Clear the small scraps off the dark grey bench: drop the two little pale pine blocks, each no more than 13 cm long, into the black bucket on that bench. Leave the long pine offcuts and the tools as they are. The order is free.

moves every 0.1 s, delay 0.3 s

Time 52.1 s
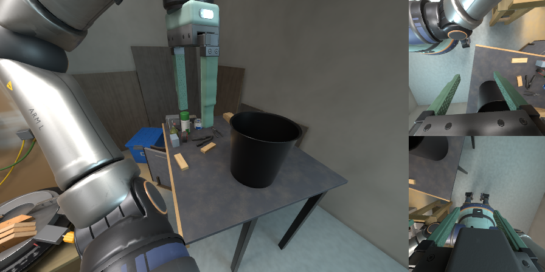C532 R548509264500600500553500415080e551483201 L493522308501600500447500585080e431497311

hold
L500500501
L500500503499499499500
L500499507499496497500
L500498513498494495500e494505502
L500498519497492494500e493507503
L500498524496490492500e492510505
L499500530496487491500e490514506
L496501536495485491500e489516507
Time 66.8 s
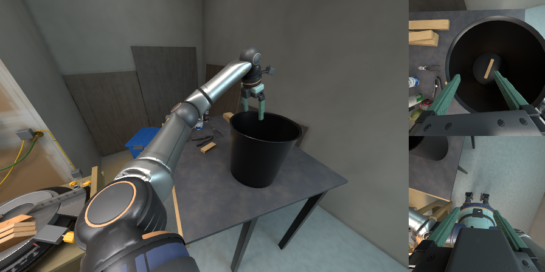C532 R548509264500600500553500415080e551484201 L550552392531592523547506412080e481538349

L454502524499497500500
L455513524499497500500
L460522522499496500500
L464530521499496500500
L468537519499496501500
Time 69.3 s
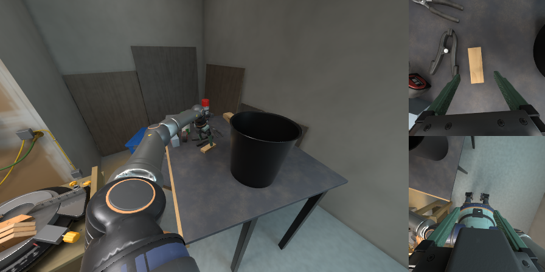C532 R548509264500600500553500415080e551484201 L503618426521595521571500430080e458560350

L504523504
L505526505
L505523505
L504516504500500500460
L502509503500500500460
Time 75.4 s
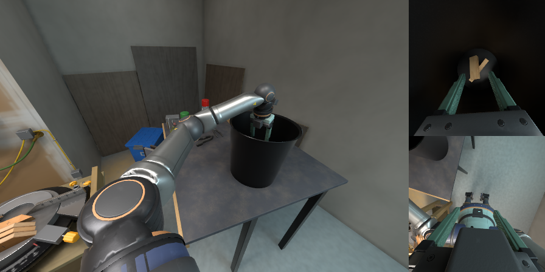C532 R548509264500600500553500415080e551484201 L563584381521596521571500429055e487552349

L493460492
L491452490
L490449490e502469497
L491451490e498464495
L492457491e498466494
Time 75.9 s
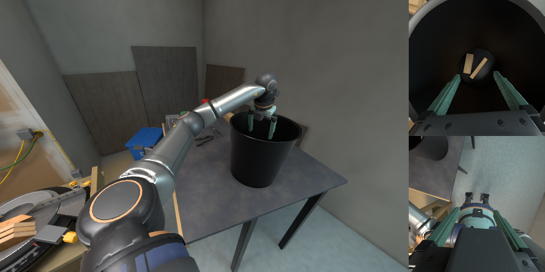C532 R548509264500600500553500415080e551484201 L560570378521595521571500429080e487545349

L493466493e498472494
L495475496e497477494
L497485498
L499493499
hold
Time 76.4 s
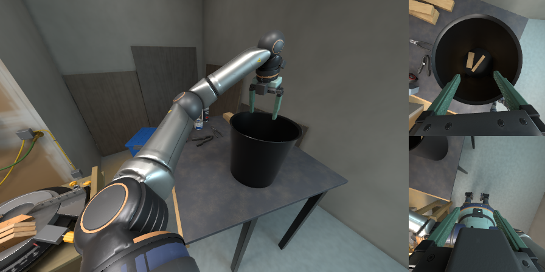C532 R548509264500600500553500415080e551484201 L556547373521595521571500429080e486529346

hold
hold
hold
hold
hold
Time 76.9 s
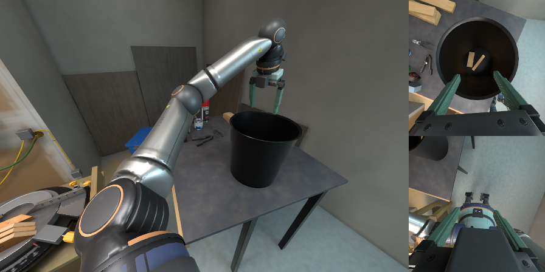C532 R548509264500600500553500415080e551484201 L555544373521596521571500429080e486527345

L500500500
hold
hold
hold
hold
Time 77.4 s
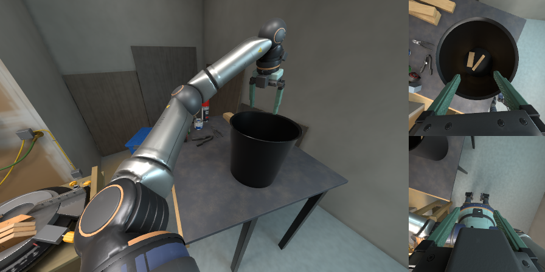C532 R548509264500600500553500415080e551484201 L555544373521596521571500429080e486527345

done
